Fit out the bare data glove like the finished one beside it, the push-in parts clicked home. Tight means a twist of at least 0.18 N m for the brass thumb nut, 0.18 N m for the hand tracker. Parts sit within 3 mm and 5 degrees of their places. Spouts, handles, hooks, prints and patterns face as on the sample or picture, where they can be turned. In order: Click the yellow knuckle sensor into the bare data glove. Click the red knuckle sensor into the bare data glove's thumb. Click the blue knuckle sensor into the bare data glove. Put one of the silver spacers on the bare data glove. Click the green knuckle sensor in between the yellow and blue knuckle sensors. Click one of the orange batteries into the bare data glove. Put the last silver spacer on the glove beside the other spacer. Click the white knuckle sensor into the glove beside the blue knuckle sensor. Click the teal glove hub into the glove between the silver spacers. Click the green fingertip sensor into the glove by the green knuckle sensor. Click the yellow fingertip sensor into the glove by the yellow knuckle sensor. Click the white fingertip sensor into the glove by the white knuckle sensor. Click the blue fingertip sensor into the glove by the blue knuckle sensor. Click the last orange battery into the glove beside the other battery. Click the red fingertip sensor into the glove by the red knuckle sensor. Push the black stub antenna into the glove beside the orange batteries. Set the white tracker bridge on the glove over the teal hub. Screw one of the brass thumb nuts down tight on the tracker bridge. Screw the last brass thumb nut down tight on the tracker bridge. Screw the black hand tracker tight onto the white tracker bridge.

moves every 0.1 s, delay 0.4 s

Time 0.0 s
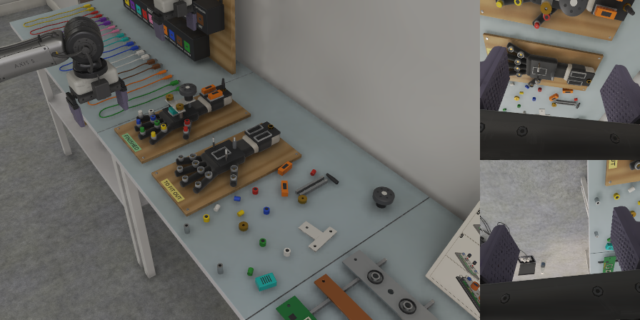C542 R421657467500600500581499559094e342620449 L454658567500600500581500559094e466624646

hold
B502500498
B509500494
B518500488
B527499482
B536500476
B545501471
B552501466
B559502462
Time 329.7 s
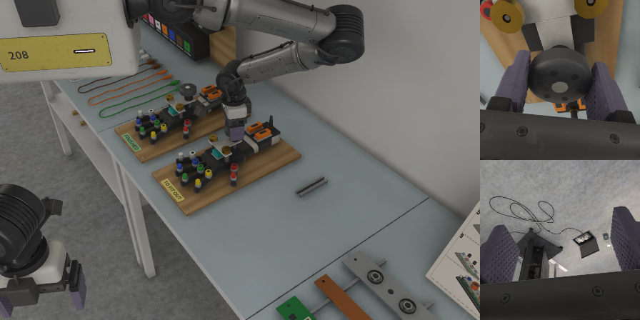C542 R425657348500600500599500510094e347620372 L495712519500600500488500599055e554620486

hold
L501500501500499500510
L501500501500499500508
hold
hold
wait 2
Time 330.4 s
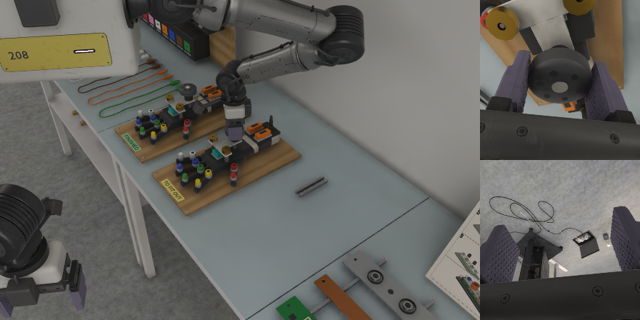C542 R425657348500600500599500510094e347620372 L495712519500600500491500600055e554620486

L499500499500496500500
L500500500500476500500
L500500500500453500500
L500500501500440500500e500498503
L500500500500438500500
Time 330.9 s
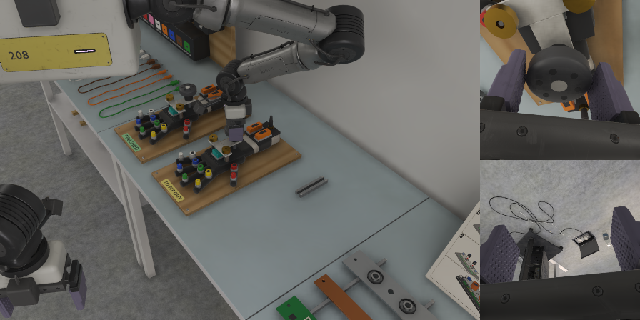C542 R425657348500600500599500510094e347620372 L495712519500600500488500599063e554620486

L500500500500438500500
L500500500500438500500
L500500500500438500500
L499500500500438500500
L499500500500438500500
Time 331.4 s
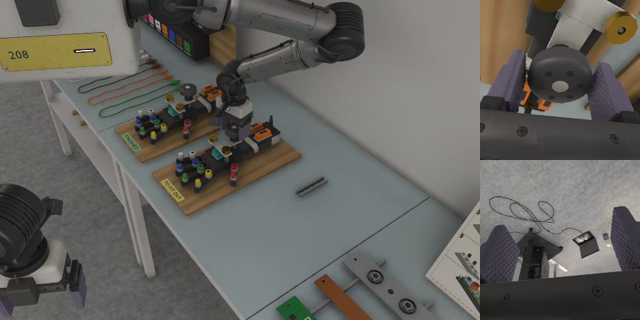C542 R425657348500600500599500510094e347620372 L495712519500600500418500557063e554619488

L499500500500438500500
L500500500500439500500
L500500500500438500500
L501500500500438500500e500499501
L500500500500438500500
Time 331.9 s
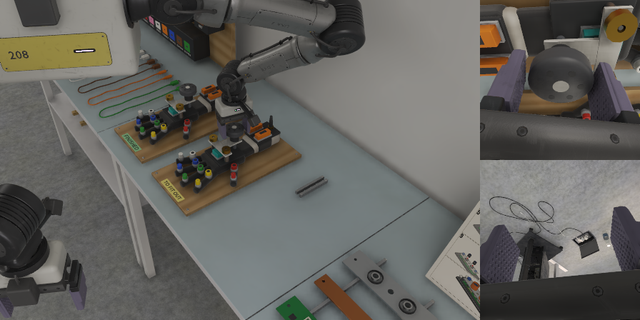C542 R425657348500600500599500510094e347620372 L495712519500600501412500453063e555617491

L500500499500438500500
L500499500500438500500
L500499500500438500500
L500500500500438500500
L500500500500438500500
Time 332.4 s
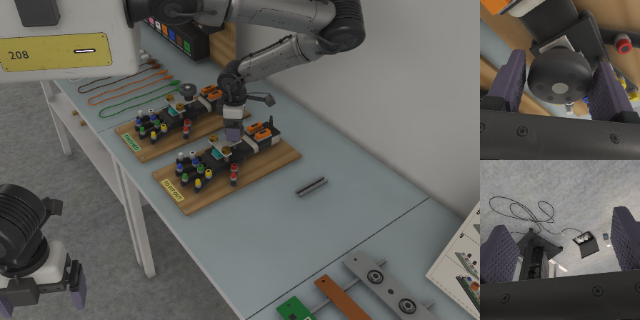C542 R425657348500600500599500510094e347620372 L495712519499600500511500401063e554615493

L501500500500438500500
L501500500500438500500
L501500500500438500500
L500500501500438500500
L499500501500442500500
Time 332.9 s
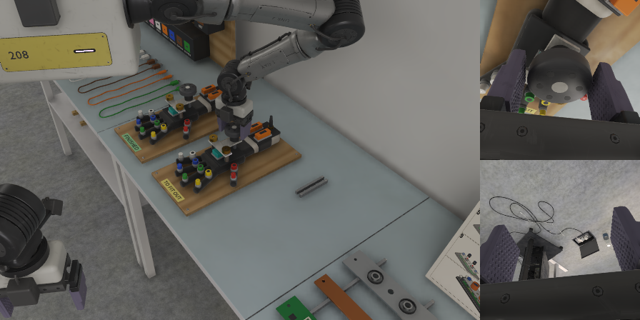C542 R425657348500600500599500510094e347620372 L495712519500600500593500464063e554614496

L500500500500463500500
L500500499500485500500
hold
hold
L500500501500500500460
